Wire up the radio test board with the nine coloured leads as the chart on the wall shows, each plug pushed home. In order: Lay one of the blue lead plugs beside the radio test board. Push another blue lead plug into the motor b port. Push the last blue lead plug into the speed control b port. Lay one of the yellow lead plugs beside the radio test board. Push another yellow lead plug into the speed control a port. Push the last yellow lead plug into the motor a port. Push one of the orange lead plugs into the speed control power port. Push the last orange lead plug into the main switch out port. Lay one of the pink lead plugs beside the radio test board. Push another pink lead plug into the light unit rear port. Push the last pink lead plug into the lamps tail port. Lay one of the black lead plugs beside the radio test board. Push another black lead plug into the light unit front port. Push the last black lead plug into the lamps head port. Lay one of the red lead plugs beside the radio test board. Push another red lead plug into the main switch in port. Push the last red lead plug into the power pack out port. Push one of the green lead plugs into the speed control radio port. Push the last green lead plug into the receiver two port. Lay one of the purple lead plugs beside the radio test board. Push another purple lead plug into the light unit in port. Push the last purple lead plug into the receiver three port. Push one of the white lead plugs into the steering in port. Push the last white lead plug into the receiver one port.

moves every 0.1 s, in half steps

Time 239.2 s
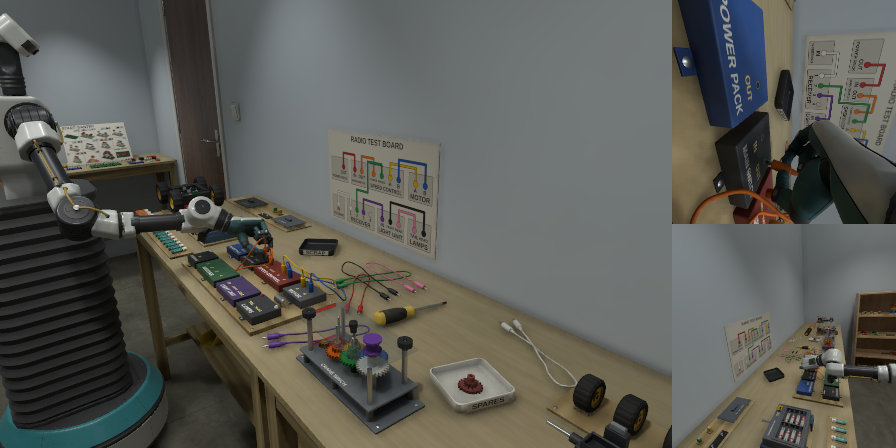C518 R446623552562565456562493578000t518535606i519556608m507545563r490544556l478542550e325587532

Rt502513493i503487492
Rt501511495i502489494
Rt502512494i503488493
R497498499t502516491i503485490
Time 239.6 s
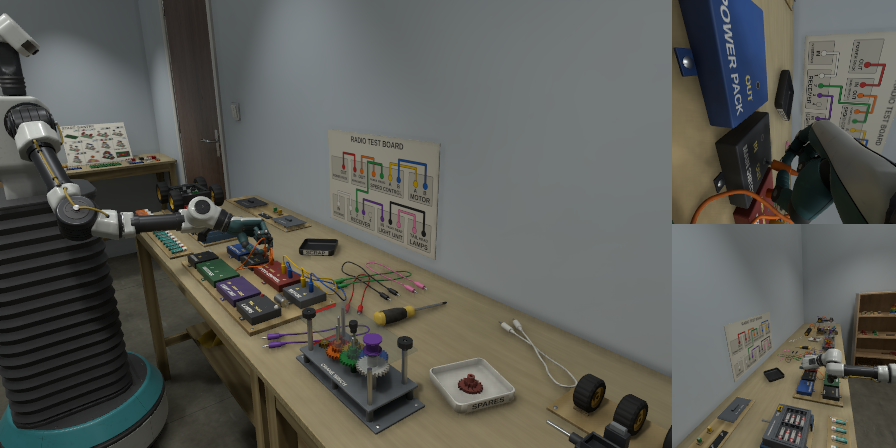C518 R446623552562565456562493578000t518535606i518556608m507545563r490544556l478542550e325587532

Rt503518489i504483488
Rt503520487i505481486
R497500499t503522485i505479484
R496500500t503523484i505478483
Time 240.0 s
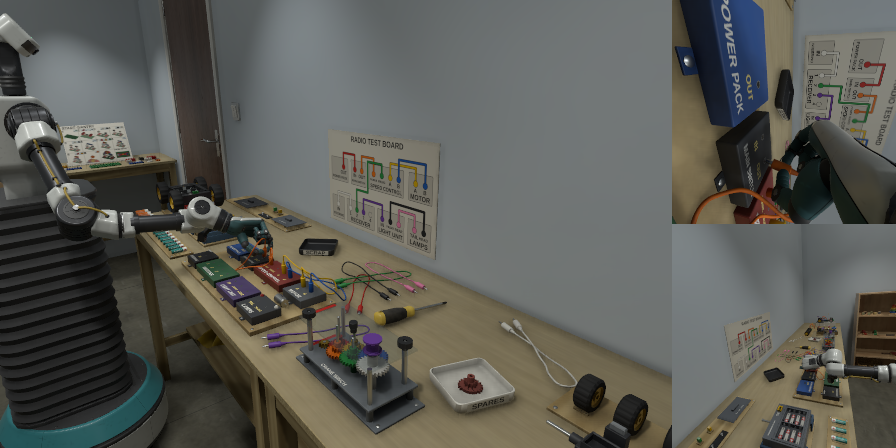C518 R446623552562565456562493578000t518536605i519557608m507545563r490544556l478542550e325586531

R492500502
R488500503t503523485
R486500502
R488498503499502498500t503521486i505479485
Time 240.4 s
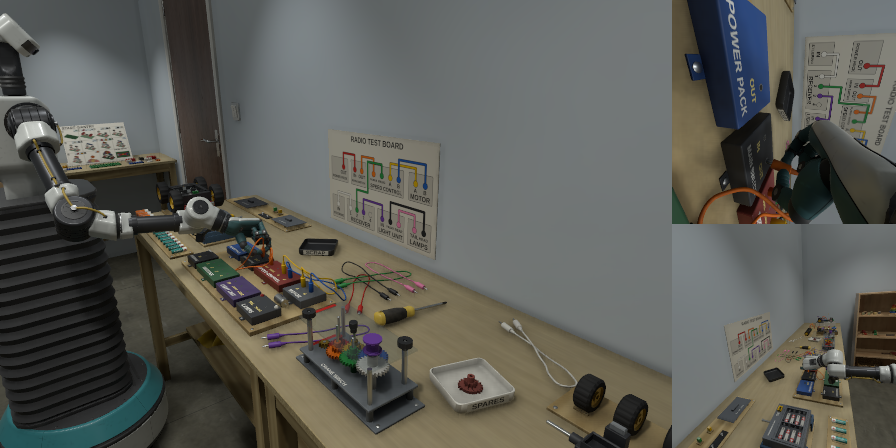C518 R444623552563565456562493578000t518536606i518557608m507545563r490544556l478542550e324586530

R492498506497502495500t503521485i505478483
R493500508494500492500t503522484
R492500511494500492500i506477482
R494500510495500494500
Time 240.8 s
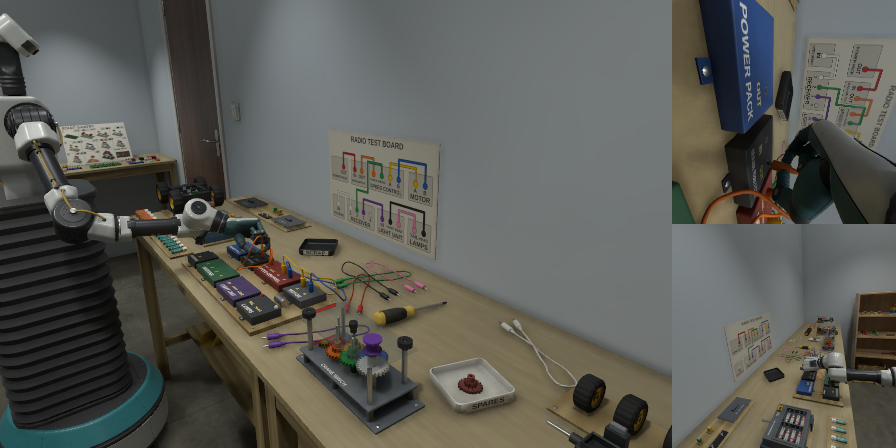C518 R444623553565560454562493578000t517536606i518557608m507545563r490544556l478542550e323588531

R495500507498500496500
hold
hold
hold
hold
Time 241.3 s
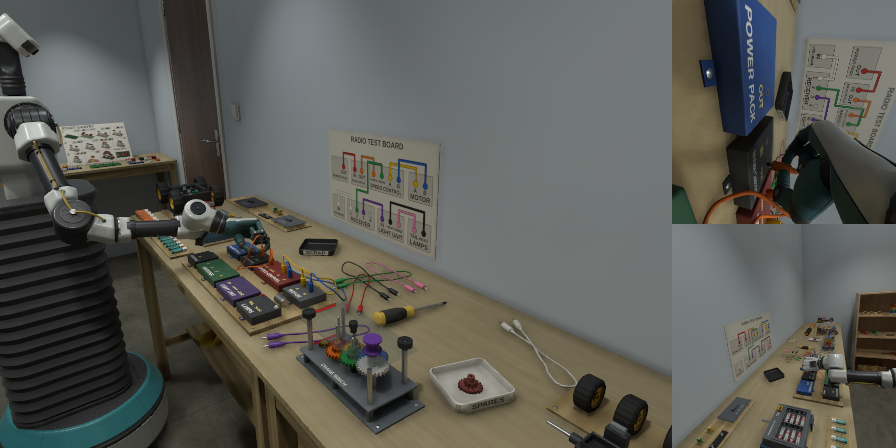C518 R444623553566559453562493578000t517536606i518557608m507545563r490544556l478542550e322589532

R494500505
R492500506499500498500
R492502506498500496500
R494504505498500496500t504525483i506475481
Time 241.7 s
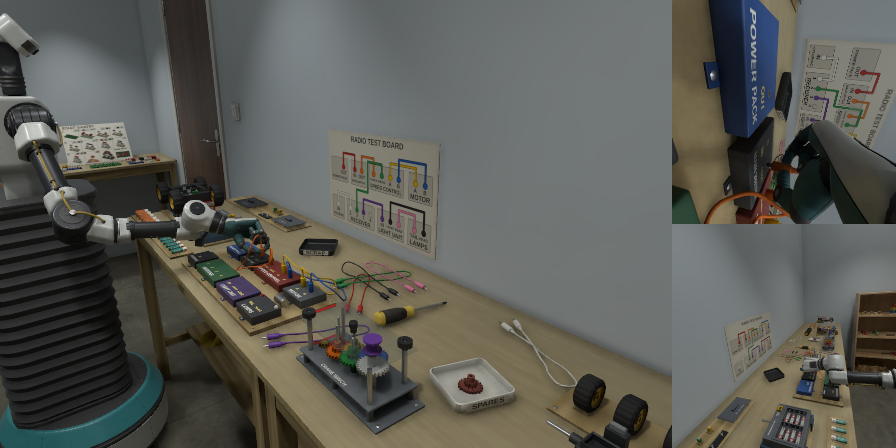C518 R443623554567557453562493578000t517536606i518557608m507545563r490544556l478542550e322589532

hold
hold
R496502502500500500500
R496502502
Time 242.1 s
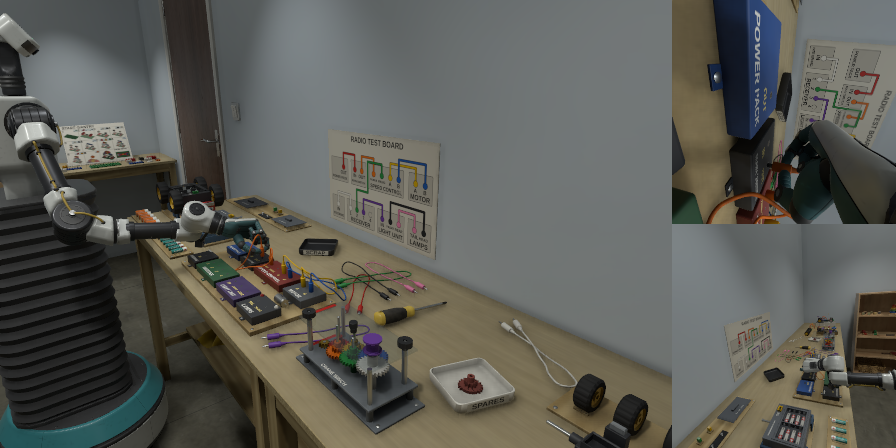C518 R443623554568556452561493579000t516537606i518557609m507545563r490544556l478542550e321590532

hold
hold
hold
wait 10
R496506502
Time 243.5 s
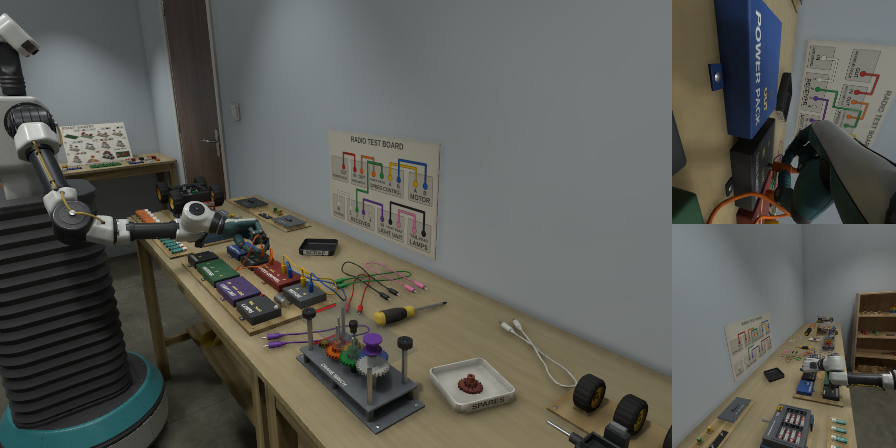C518 R443624554568556452561492579000t516537606i518557609m507545563r490544556l478542550e321590532

R496510500
R495518498
R496526495
R496524495
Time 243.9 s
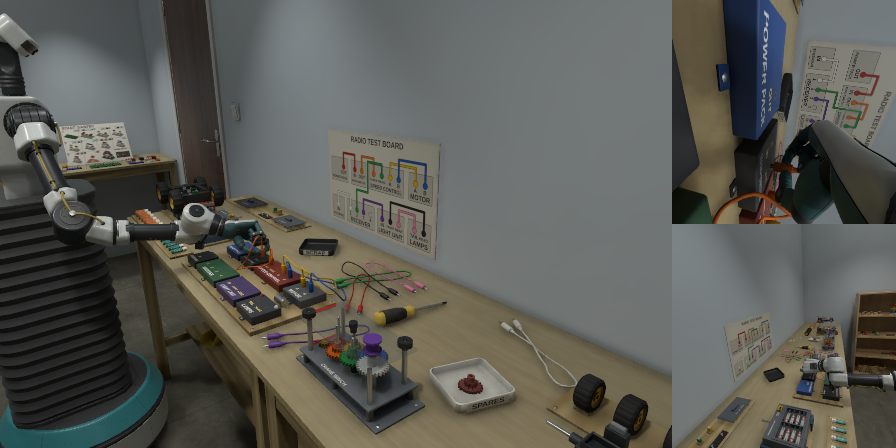C518 R443625554569555453561492579000t514537606i518558609m507545563r490544556l478542550e321590533

hold
hold
R496520495
R495520494
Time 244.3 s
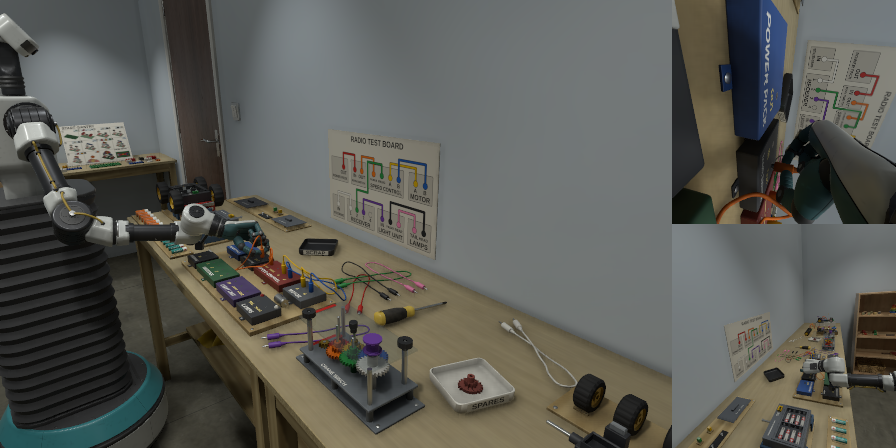C518 R443625554569556453561492579000t513537606i518558609m507545563r490544556l478542550e321590533

R495524494
R497526493
hold
hold
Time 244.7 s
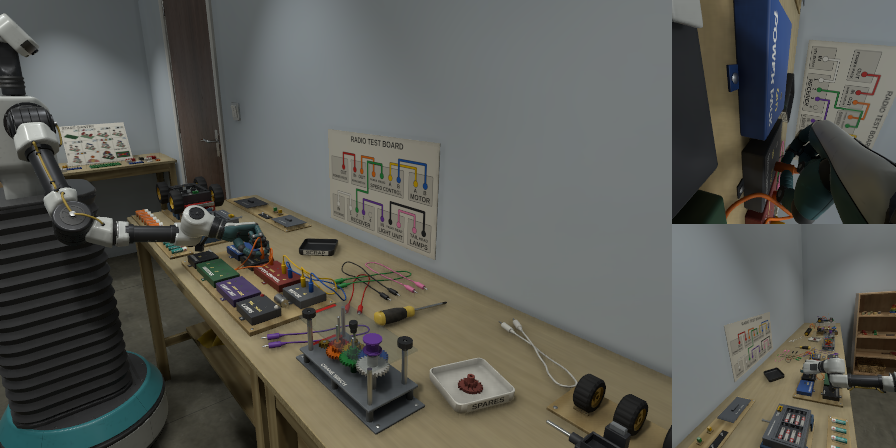C518 R443626554569556453561491579000t513538605i518558609m507545563r490544556l478542550e321591533

hold
R496510495
R495504498
R496496500
R496492500
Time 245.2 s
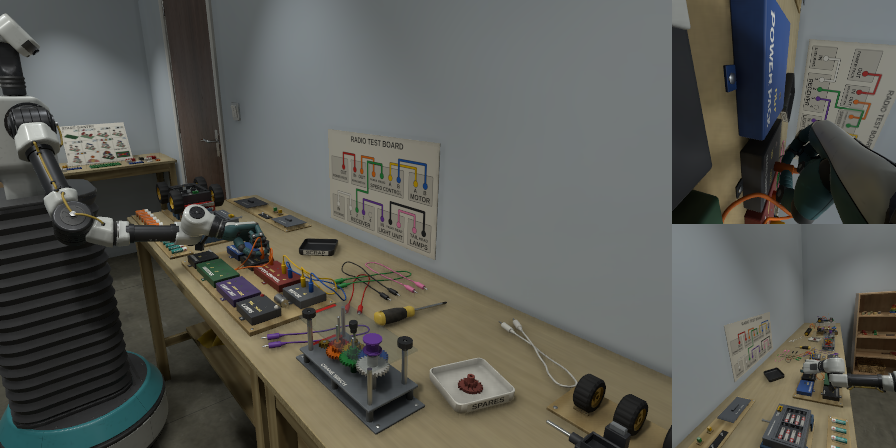C518 R443626554568557453561492579000t514537606i518557609m507545563r490544556l478542550e321590533

R494492501
hold
R494498501
R494502501
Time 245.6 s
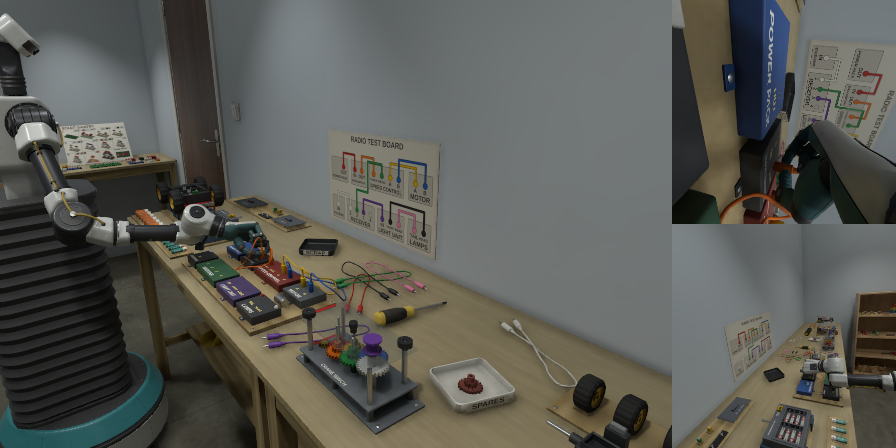C518 R443626554568556452561492579000t515537606i518557609m507545563r490544556l478542550e321590532

R494504501
hold
hold
R496502500t506522485i506476482m500500501r500499501l500500501
R496500500t505511493i503487490m500499505r500498503l500500503
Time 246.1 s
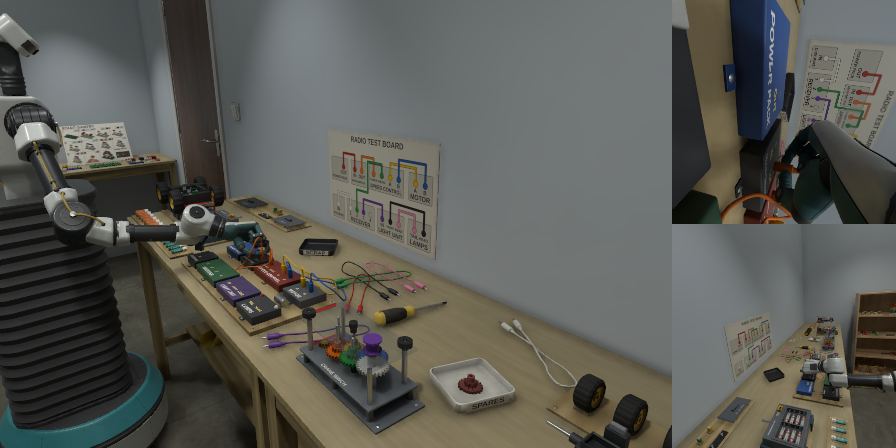C518 R443626554568556453561492579000t514537606i518557609m507545563r490543556l478542551e321590533

Rt503499499i500501497m499499509r500499505l501498507
Rt503493502i499506499m499501507r500498505l501498504
Rt503492502i499506499m500500503r500499503l500499502
R496496502t501494501i499505500m500500502r500500502l500500502
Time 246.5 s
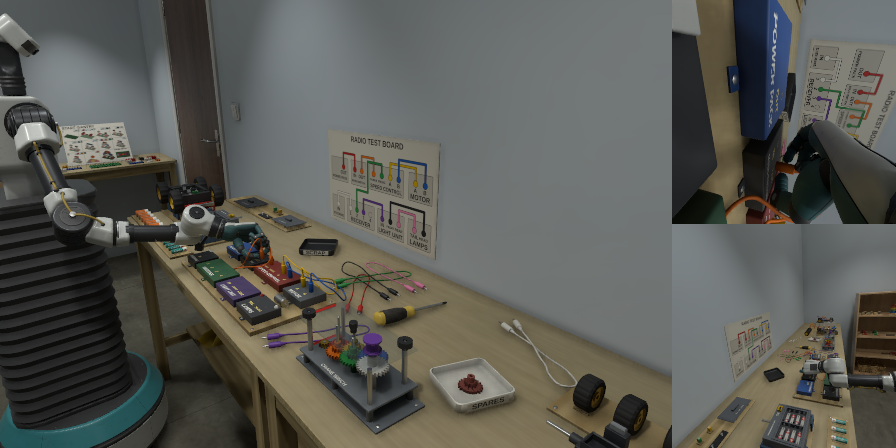C518 R442626554567556452562493578008t518531607i518563608m506544571r490541562l478540556e321591533

Rt500498499i500501500m500500502r500500503
Rt500500499m500500502r500500504
Rt500501500l500500502
Rm500499501r500500503
Rr500499503
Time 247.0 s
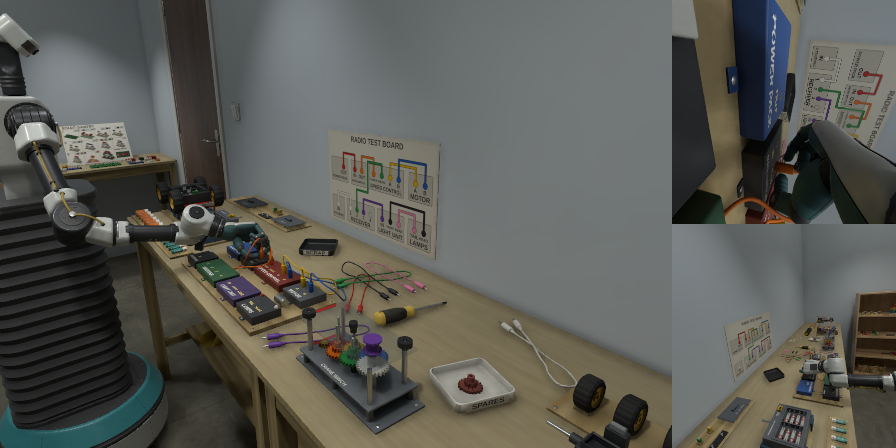C518 R442626554568556452561493579008t518531607i518564608m506544573r490541566l478540559e321590533

R488486508m500500501l501499501
R474470519
R473444526r500500499
R484420527501502497500
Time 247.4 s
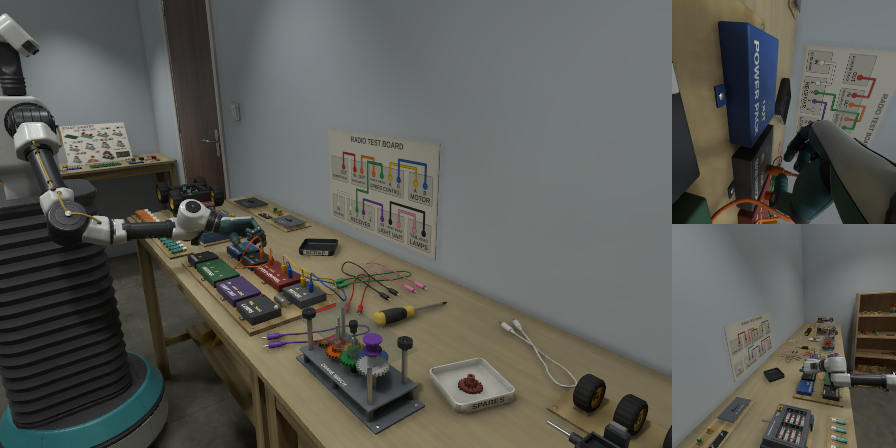C518 R439621557568556453561492579008t518531607i518564608m506544574r490540568l479539560e319589529

R501400526
R512396525
R520396533503506501500
R526398545506512504500
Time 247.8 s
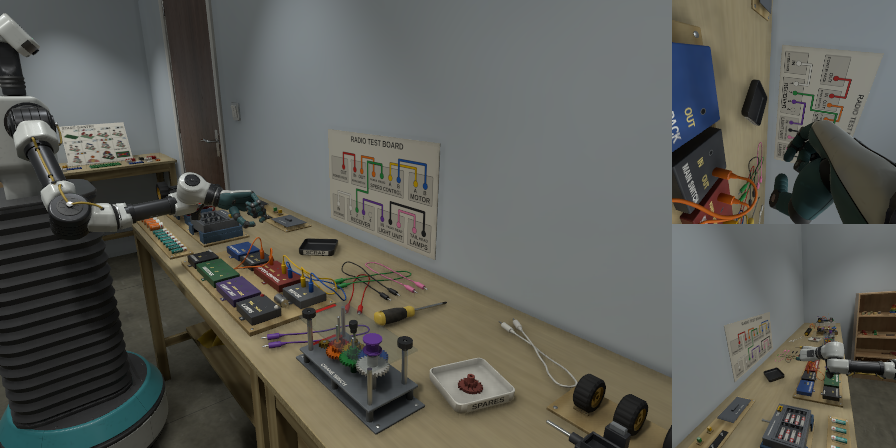C518 R441601562567556452563491577008t518531607i518564608m506544574r490540567l479539560e325584528

R527414565513520509500
R525432585520526515500
R522452607528528522500
R521468623534528530500
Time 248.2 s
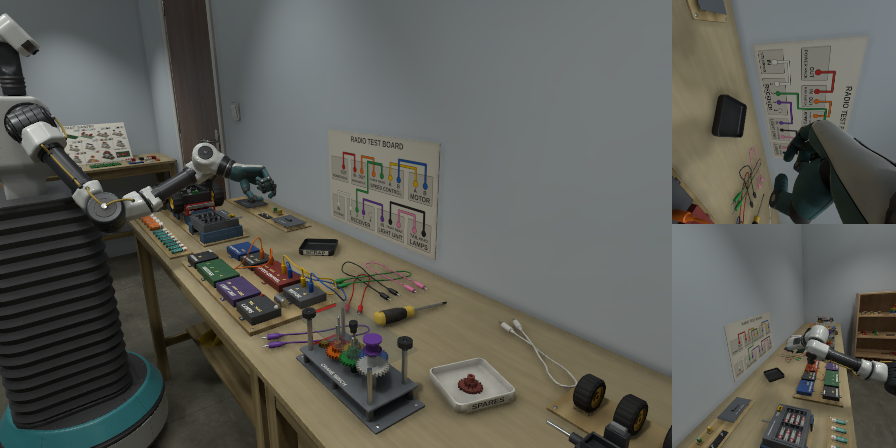C518 R445589574556566450574489567008t518531607i518564608m506544574r490540567l479539560e337588555

R517478629534522535500
R516486626532514535500
R512488609526506532500
R508490591520500528500
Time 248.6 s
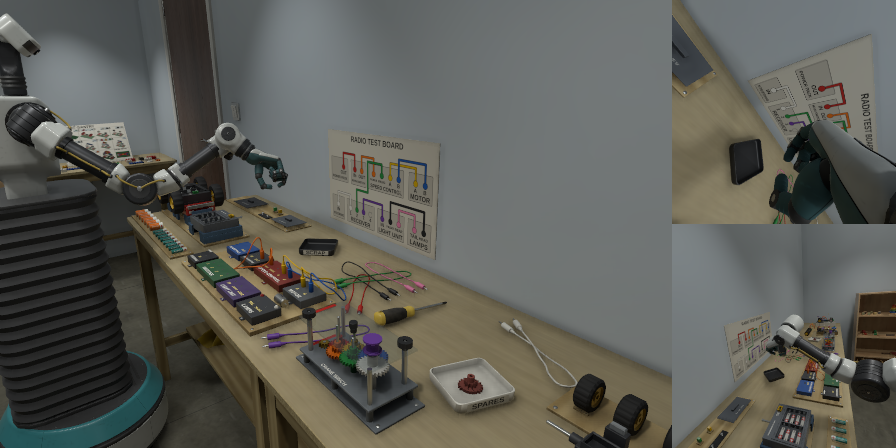C518 R449587602528588463584496554008t518531607i518564608m506544574r490540567l479539560e347578585

R504492564514496520500
R502494532
hold
hold
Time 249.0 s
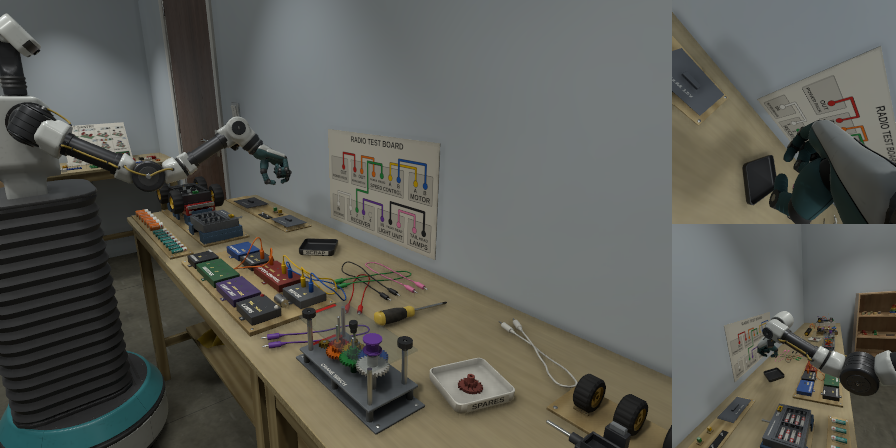C518 R449586611521593469583500555008t518531607i518564608m506544574r490540567l479539560e350572592

hold
R496496500
hold
B501497500
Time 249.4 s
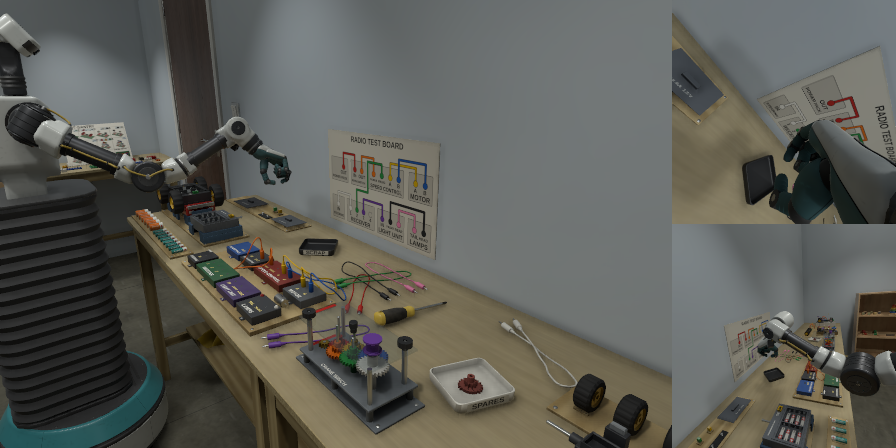C518 R449586611521593469583500555008t518531607i518564608m506544574r490540567l479539560e350572592

B502491500
B502484499
B503478499
B505472498
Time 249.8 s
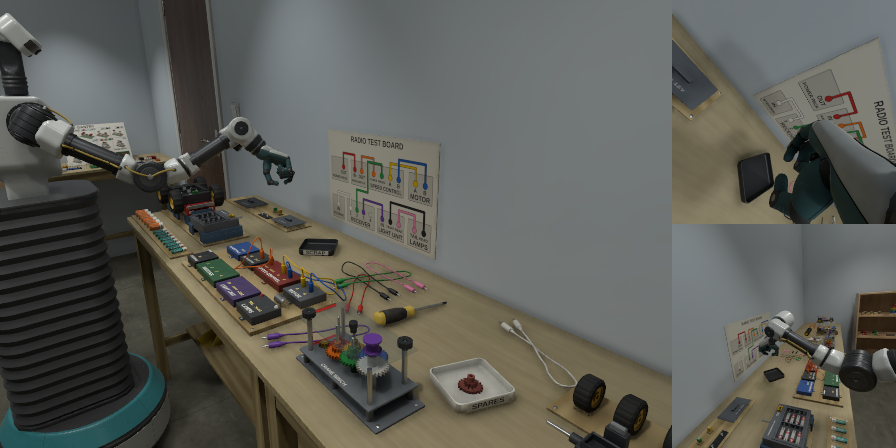C518 R453586607521593469584500555008t518531607i518564608m506544574r490540567l479539560e354572587

B506466498
B507461498
B508455498
B509451498
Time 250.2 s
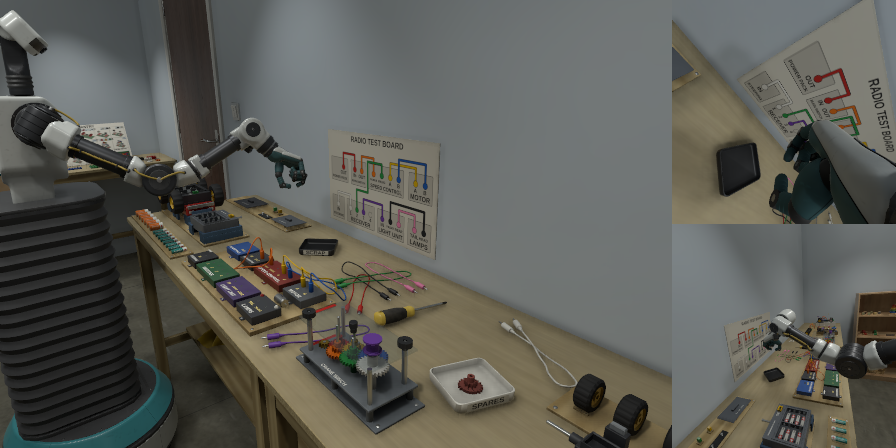C518 R466586594521593469584500554008t518531607i518564608m506544574r490540567l479539560e367572575

B509448497
B509445497
B510441497
B510439497
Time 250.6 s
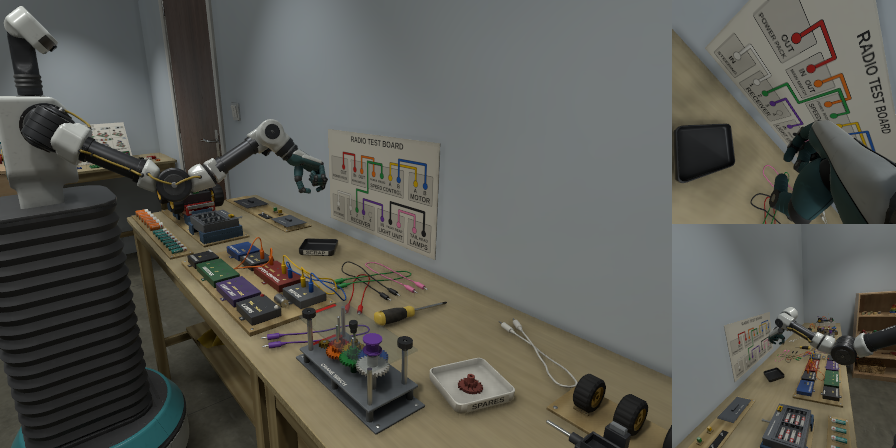C518 R483586576521593468584500554008t518531607i518564608m506544574r490540567l479539560e383572558

B511437497
B511436497
B511436497
B511436497
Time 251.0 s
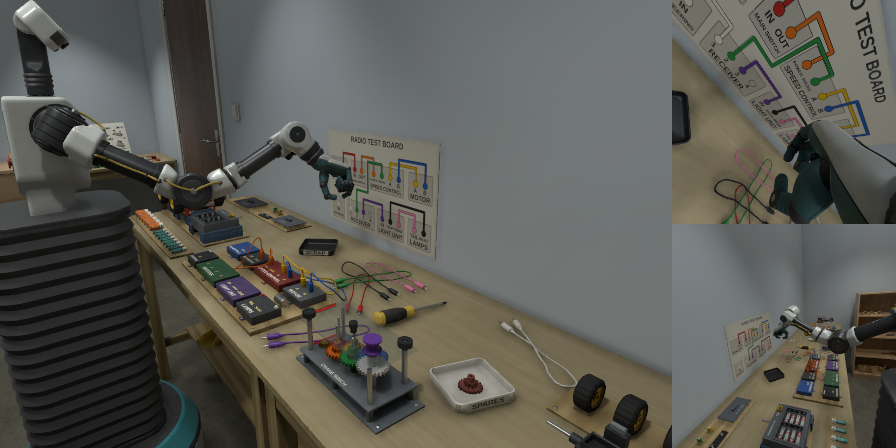C518 R503586555520593468585500553008t518531607i518564608m506544574r490540567l479539560e403572538

B511437497
B510439497
B510442497
B509446497
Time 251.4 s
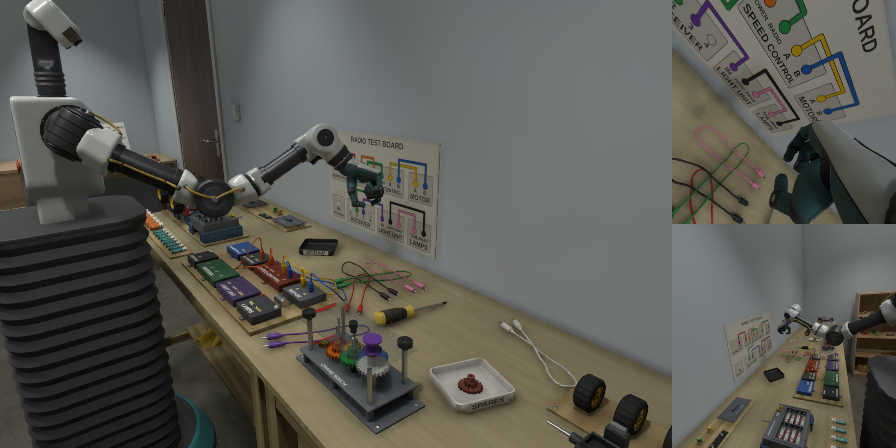C518 R521587535520593468585500552008t518531607i518564608m506544574r490540567l479539560e421572519

B509448497
B508452498
B508456498
B507462498
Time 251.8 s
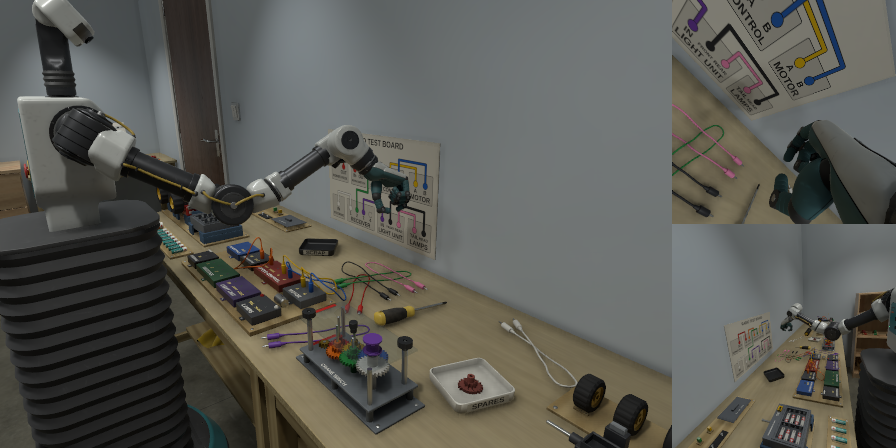C518 R536586518520593468586500552008t518531607i518564608m506544574r490540567l479539560e436572503

B506468498
B504474499
B503480499
B502487499
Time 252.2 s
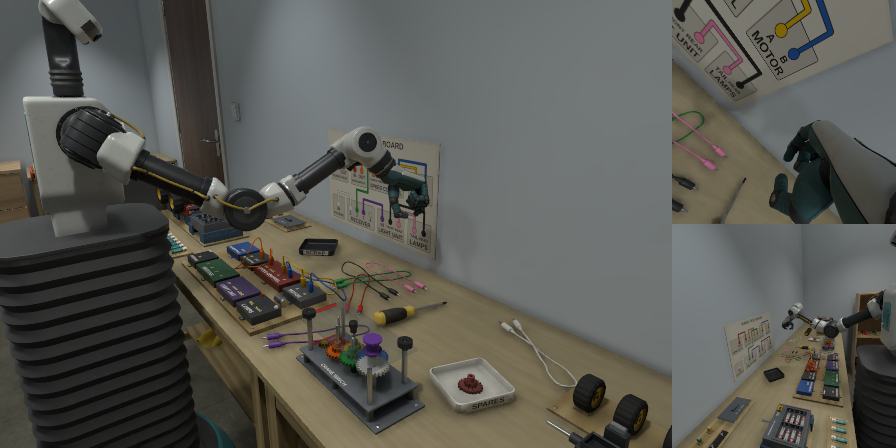C518 R544586509520593468586500551008t518531607i518564608m506544574r490540567l479539560e444572494

B502493500
hold
hold
hold
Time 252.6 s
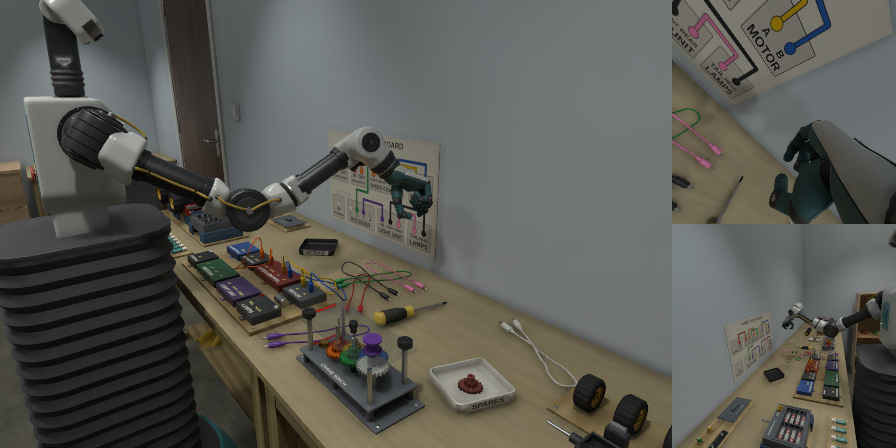C518 R545586508520593468586500551008t518531607i518564608m506544574r490540567l479539560e445572493

hold
hold
hold
hold
